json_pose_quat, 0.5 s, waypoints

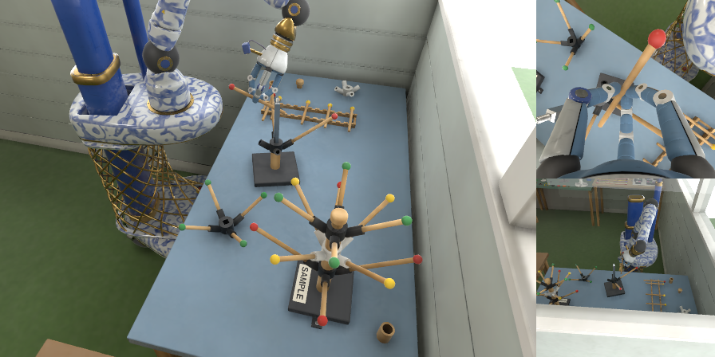R 377 -155 224, -39 -36 -85, 3 92 -40, 4, tips 0 -16 146, 6 5 143, -5 5 145. Base. Camera 469 -1070 819, -4 70 -71, 100 7 1
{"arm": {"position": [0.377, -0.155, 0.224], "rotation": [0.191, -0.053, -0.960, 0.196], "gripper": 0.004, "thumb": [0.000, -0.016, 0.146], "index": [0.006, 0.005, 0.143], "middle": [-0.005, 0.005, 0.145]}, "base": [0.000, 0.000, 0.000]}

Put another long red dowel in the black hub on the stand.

{"arm": {"position": [0.313, -0.230, 0.192], "rotation": [0.287, 0.110, -0.928, 0.209], "gripper": 0.000, "thumb": [0.000, 0.000, 0.137], "index": [-0.009, -0.005, 0.132], "middle": [0.012, -0.007, 0.132]}}
